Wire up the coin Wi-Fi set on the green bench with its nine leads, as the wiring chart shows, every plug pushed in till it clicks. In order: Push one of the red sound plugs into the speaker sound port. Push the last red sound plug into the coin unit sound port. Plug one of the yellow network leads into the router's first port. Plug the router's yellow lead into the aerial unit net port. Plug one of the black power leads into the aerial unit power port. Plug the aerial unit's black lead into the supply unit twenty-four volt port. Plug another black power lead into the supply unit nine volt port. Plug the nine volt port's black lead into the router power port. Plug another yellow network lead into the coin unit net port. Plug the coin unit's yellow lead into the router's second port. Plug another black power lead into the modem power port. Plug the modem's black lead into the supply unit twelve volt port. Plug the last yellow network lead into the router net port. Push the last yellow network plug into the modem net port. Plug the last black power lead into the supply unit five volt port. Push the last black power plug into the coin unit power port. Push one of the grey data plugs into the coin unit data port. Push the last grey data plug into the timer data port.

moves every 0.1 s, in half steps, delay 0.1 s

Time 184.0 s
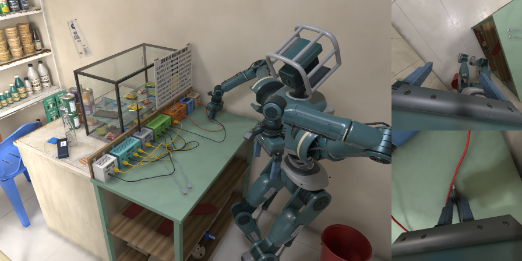C532 R530754695485597516574500567019e595657665 L559661447500600500474500596110e627614415

R487504513
R495508506500500500481
hold
hold
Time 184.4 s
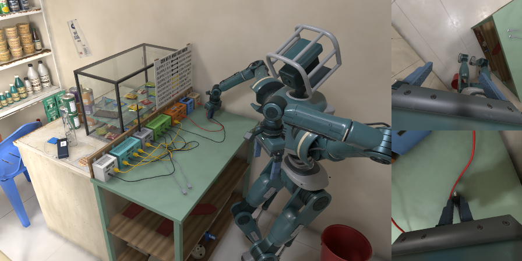C532 R528755696484597516574501567012e593657665 L560661447500600500474500596110e627614415

hold
hold
hold
R512504497
R519498488
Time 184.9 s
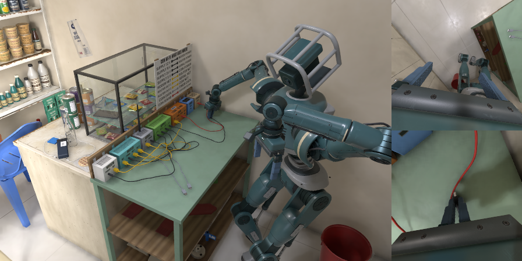C532 R528755696484597516574501567009e593657665 L559661447500600500474500596110e627614415

R524492480
R524482476
R520470478
R513460485
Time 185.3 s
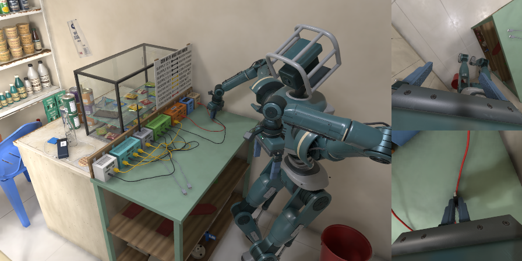C532 R532752692485597516574500567009e598655665 L559661447500600500474500596110e627614415

R501450488500500500500
R483442483500498500500e516494497
R449444468500492500500
R419454451500484500500
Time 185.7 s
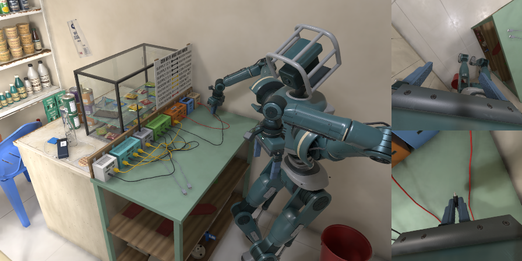C532 R528739687484597516572501569009e603652664 L560661447500600500474500596110e627614415

R400476436500478500500
R390494431500474500500
R384510436500472500500e404530504
R383522448500474502500
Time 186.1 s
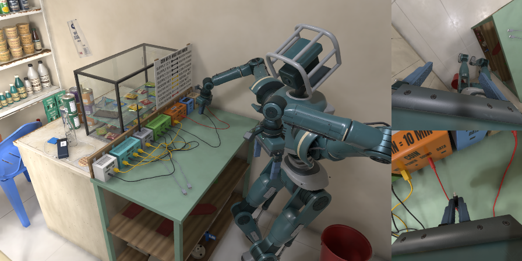C532 R505737674482597513559500581009e585656665 L559661447500600500474500596110e627614415

R395536475500480502500
R414548499500488500500
R437540513
R455522518
